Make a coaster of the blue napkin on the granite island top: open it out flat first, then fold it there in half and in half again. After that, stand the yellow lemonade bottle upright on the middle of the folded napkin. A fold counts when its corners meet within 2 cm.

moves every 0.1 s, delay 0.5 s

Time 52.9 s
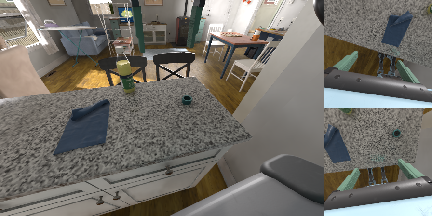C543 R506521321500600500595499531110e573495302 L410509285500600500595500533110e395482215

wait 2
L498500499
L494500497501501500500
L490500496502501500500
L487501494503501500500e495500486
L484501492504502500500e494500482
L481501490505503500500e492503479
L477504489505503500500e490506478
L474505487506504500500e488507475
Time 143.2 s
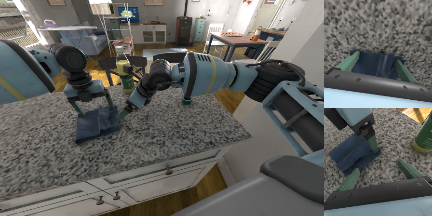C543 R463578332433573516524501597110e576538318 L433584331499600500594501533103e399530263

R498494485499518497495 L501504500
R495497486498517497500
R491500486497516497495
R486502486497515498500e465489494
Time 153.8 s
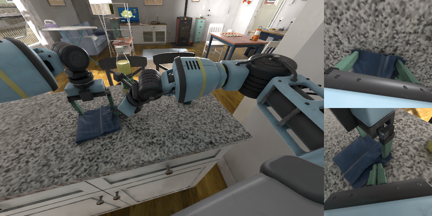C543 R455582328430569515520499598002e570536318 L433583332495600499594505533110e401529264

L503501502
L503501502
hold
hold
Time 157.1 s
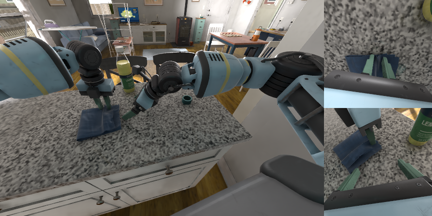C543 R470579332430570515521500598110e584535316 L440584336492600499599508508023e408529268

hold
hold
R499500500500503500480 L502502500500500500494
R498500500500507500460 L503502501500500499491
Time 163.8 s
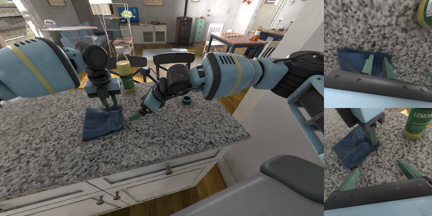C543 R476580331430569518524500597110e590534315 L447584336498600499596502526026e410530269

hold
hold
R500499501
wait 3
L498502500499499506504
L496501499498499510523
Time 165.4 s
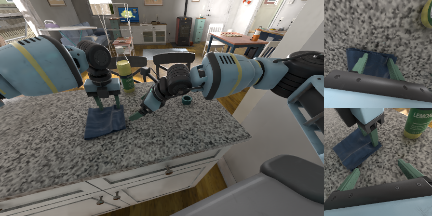C543 R476580331430569518524500597110e590534314 L443583335492600498596508527068e410528269

L494503498500500499500
L496503499501500498500
L497503500501500498500
L498503500500500498500
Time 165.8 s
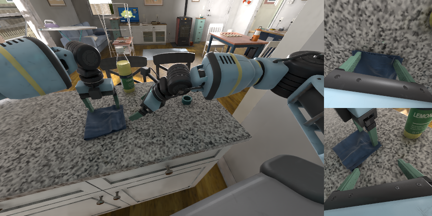C543 R476580331430569518524500597110e590534315 L438584334495600499596505527104e405529266

hold
hold
hold
L499499500
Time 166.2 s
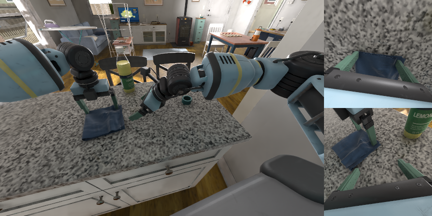C543 R476580331430569518524500597110e590534314 L437584333499600500596501527106e402530265

L499494500
L499485500
L499478500e502486497
L499476499
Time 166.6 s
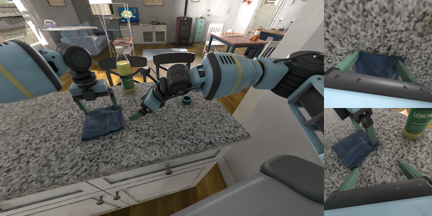C543 R476580331430569518524500597110e590534314 L437584333500600500596500527106e402531265

L499478499
L499486500
hold
hold
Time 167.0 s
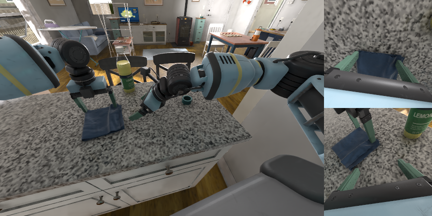C543 R476579331430569518524500597110e590534314 L436578333500600500596500527106e402527264

hold
R500494503501505502500 L489496493501499500500
R500487505503510505500 L477491485502499500500
R499481506504512506500 L468487480502499501500
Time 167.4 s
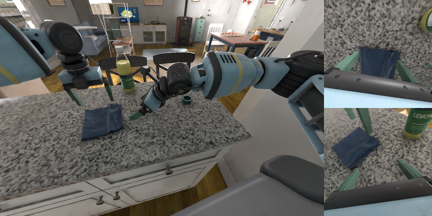C543 R476579331430569518524500597110e590534314 L436572333500600500596500527106e403524264

R499479507505512506500 L465486478502499501500e472492474
R500478510505512506500 L463486477502499501500e472491471
R499479510504513506500 L463487476
R498480511504513507500 L464489477501499500500
R496482513505512507500 L467491479502499500504
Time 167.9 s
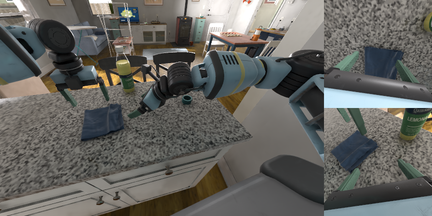C543 R476576332429566526533498594110e591533314 L430570329500600502596500528106e395523258

R494485518505514507500 L469494481502499501500
R491487524505516508500 L471495481501499501500
R488488530506516508500 L472497482501499501500
R487490533506516508500 L474497484502499501500e488499478
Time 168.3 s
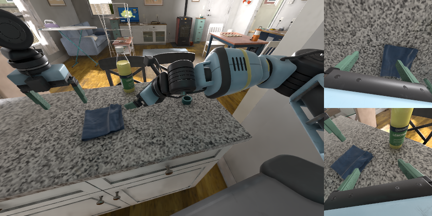C543 R476567337430557544551496586110e590533314 L414564319499600504596500529106e383521245

R487492531506517508500 L478498486
R489494524506515508500 L483498489501499500500
R494496514504510505500 L490499494
L497500498
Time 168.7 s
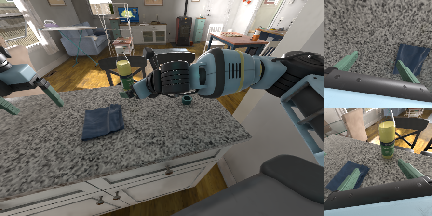C543 R472560347437544564570497571110e583536317 L399561310497600507595500530110e376522234

hold
hold
hold
hold
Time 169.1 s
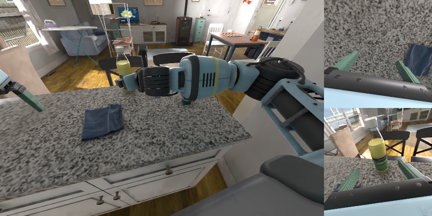C543 R468557358447532579583500556110e573539318 L392561305497600509595500532110e373523228

R500500500
hold
hold
hold
R490503516
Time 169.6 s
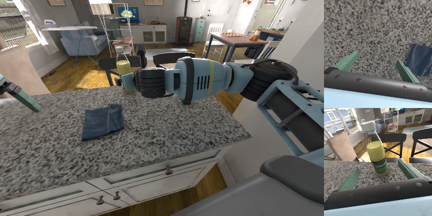C543 R468557358448532580584500554110e572539318 L392561305497600509595500532110e372523228

R481506532
R477508539
R479506536500500500490
R483503528
R488501520500500500484
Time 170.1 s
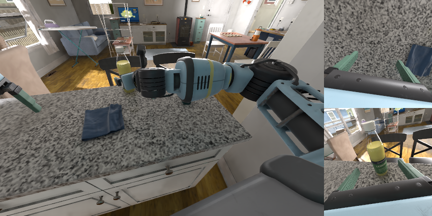C543 R466557360448532580584500555110e571540319 L392561305497600509595500532110e372523228

R492500513
R494500508
R497500504
R499500501
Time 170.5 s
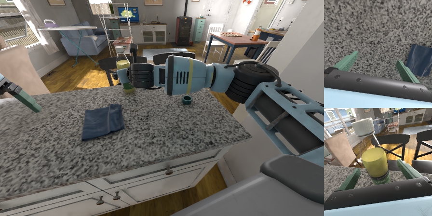C543 R457559375449532580584500554100e561541319 L392561305497600509595500532110e372523228

hold
R500500500500500501470
hold
R500500500500500500500
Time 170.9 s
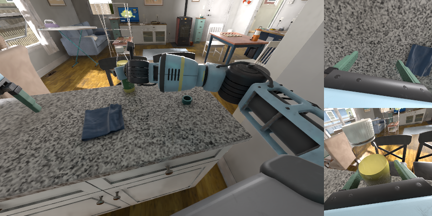C543 R454559379449532580584500554090e557542318 L392561305497600509595500532110e372523228

hold
hold
hold
R501500501500500500490
R500500501500500500490
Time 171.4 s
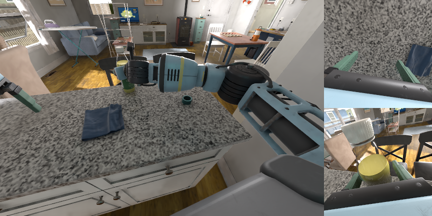C543 R454559379448532579584500555061e557542318 L392561305497600509595500532110e372523228

R500500500500500500490
R500500500501500500490
R500500500501500500490
R500500501500500500490
hold
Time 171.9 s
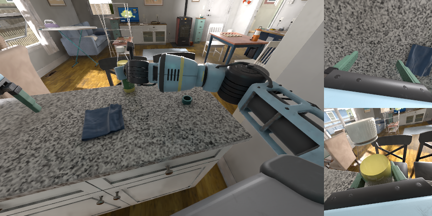C543 R454559380448532579584500554059e557542318 L392561305497600509595500532110e372523228

hold
R501498500
R501492499e501493500
R502484498e501488500
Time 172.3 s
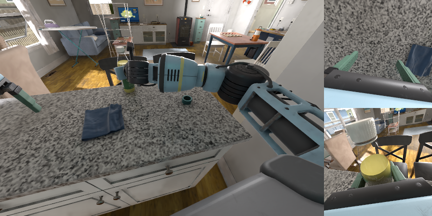C543 R454559379448531580584500554059e557542318 L392561305497600509595500532110e372523228

R501477496e502485499
R502477496
R501484497
hold
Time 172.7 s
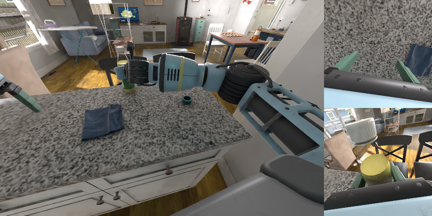C543 R455558379448532580584500554059e558541318 L392561305497600509595500532110e372523227

hold
hold
hold
hold
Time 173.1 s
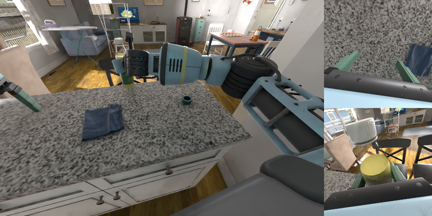C543 R455551378448532580584500554059e558536318 L392561305497600509595500532110e372523228

hold
R501499499
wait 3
R496496486500498500500
R491493471500497500500
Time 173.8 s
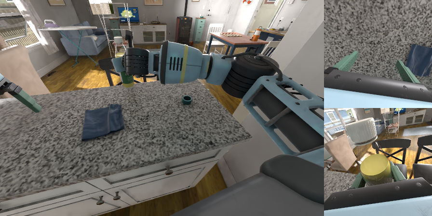C543 R455551378448532580584500555059e558536318 L392561305497600509595500532110e372523228

R488491460500496500500
R486491456500496500500
R486493456500496500500
R486495456500496500500
R485497453500496500500
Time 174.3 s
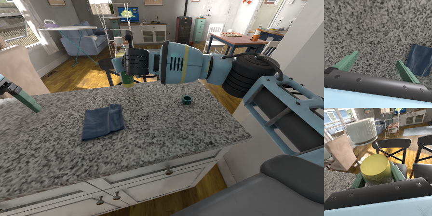C543 R454549372446532578583500556059e559535318 L392561305497600509595500532110e372523227

R485499451500496500500
R484502449500496500500
R485504452500496500500
R488506462500496500500
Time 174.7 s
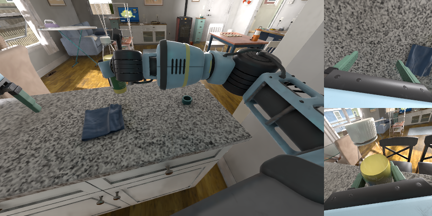C543 R448547354442532575579500561059e556533317 L392561305497600509595500532110e372523227

R492507474500497500500
R496509487500498500500
R499511496
R501513500
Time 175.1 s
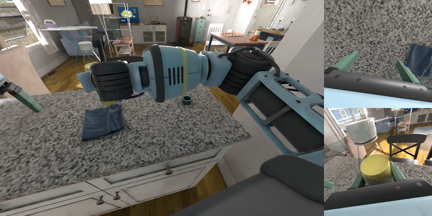C543 R441548332437531571575500566059e549532316 L392561305497600509595500532110e372523228

R501513500
R500511500
R500508500
R500506500
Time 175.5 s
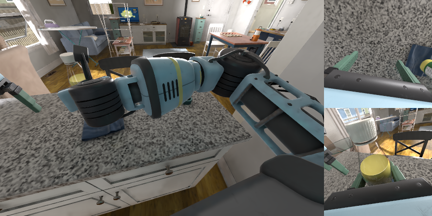C543 R439551325435531569573500568059e546534316 L392561305497600509595500532110e372523228

R500505499
hold
R501500500
hold
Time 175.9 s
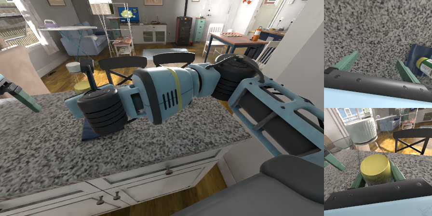C543 R439557325435531569573500568059e546537316 L392561305497600509595500532110e372523228

hold
hold
hold
R500500500500500500510
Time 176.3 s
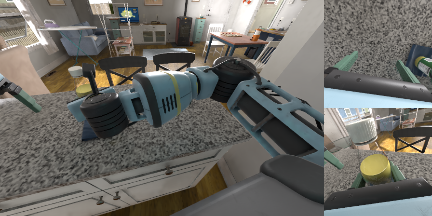C543 R439559325435531569573500568059e546538316 L392561305497600509595500532110e372523228

R500500500500500500508
hold
hold
R500501500500500499533
R500501499
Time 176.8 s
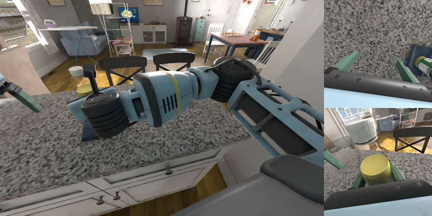C543 R439558326435531569573500568068e546538316 L392561305497600509595500532110e372523228

R500500499500500500500
hold
R501500499500500500505
R505499493
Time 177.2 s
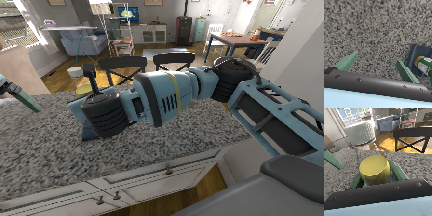C543 R439559326435532569573500568073e545538316 L392561305497600509595500532110e372523228

R510498485500500500505
R518496476
R523496471
R525496475
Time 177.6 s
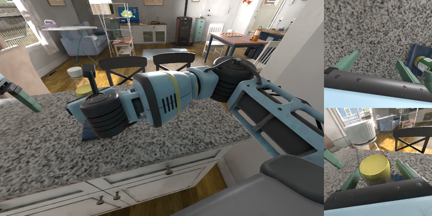C543 R439559325435532569573500568105e545538316 L392561305497600509595500532110e372523228

R524498484499499499500
R527501498497495496500
R530505510494491493500
R538510518493489491500
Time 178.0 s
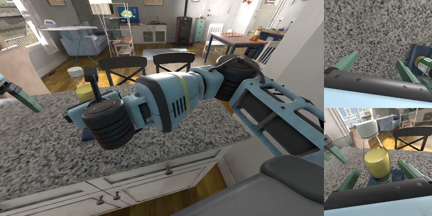C543 R447557314435532569573500569110e548536317 L392561305497600509595500532110e372523228

R545513521493489490500 L501500500
R547515523493489490500
R546515523493488490500
R539513520493488491500e553493483 Le500501500
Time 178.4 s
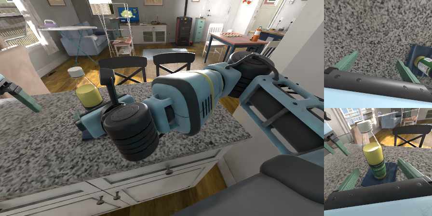C543 R458558314433538563568499573110e561535318 L392561305497600509595500532110e372523228

R530510516493489492500
R517505509496493495500 L499500500
hold
hold
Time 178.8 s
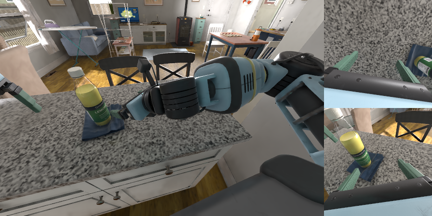C543 R477564323430554546554498584110e591535314 L392561305497600509595500532110e372523228

hold
hold
hold
R499501500 L500500500
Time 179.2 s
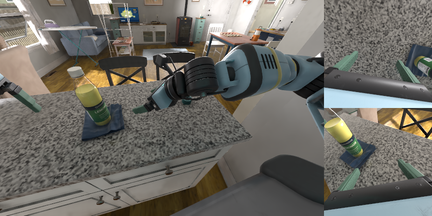C543 R486566327430562535545500589110e601532310 L392561305497600509595500532110e372523228

hold
hold
hold
hold
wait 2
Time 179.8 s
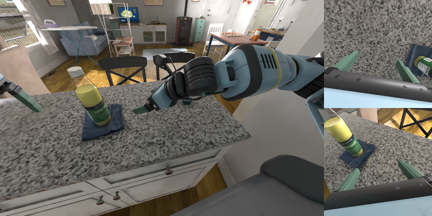C543 R486567327430562535545500589110e601532310 L392561305497600509595500532110e372523228

hold
hold
hold
hold
